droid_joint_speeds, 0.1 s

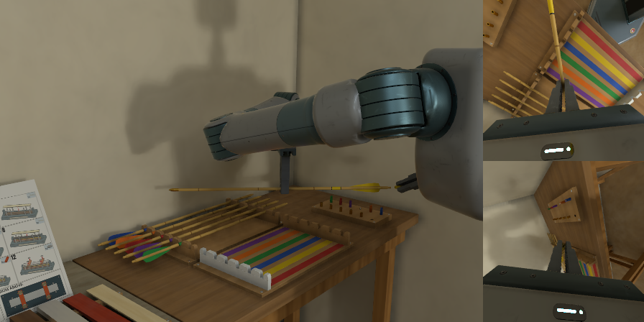R joints 1 4 15 137 40 -87 95, 546 -218 154, 75 42 -51, -63 22 -75, 8. L joints 72 24 -72 84 73 -99 127, 671 122 149, -1 0 -100, -94 34 0, 7. Torso joints 824. Base. Camera -620 803 581, 90 -38 -23, -39 -92 0

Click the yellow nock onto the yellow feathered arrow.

[0.00, 0.00, 0.00, 0.00, 0.00, 0.00, 0.00, 1.00, 0.00, 0.00, 0.00, 0.00, 0.00, 0.00, 0.00, 1.00, 0.000, 0.000, 0.000, 0.00]
